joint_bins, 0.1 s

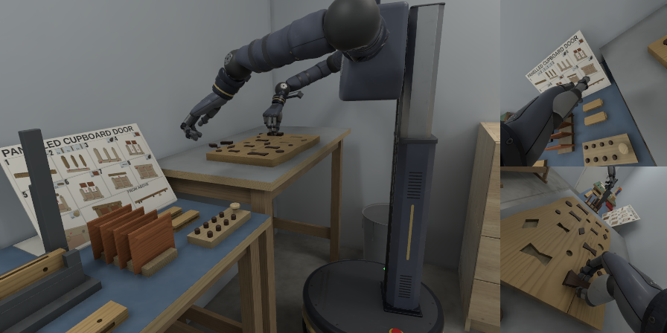R joints 69 73 -94 109 112 -41 -59, 429 -254 884, 2 6 -100, 24 97 6, 13, tips 14 33 124, 23 61 125, 6 62 125, -10 43 56, -22 42 51. L joints 52 88 -63 122 58 -52 44, 467 385 973, 0 0 -100, -100 0 0, 0, tips 64 -96 80, 23 -81 105, 5 -84 111, -13 -78 106, -32 -69 91. Torso joints 726. Base. Camera 92 1173 1133, 30 -91 -27, -95 -30 -5

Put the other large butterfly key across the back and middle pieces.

128 129 128 128 128 127 128 0 127 124 130 128 130 128 128 130 129 128 128 128 128 128 128 128 128 128 128 128 128 128 0 128 128 128 128 128 128 128 128 128 128 128 128 128 128 128 128 128 128 128
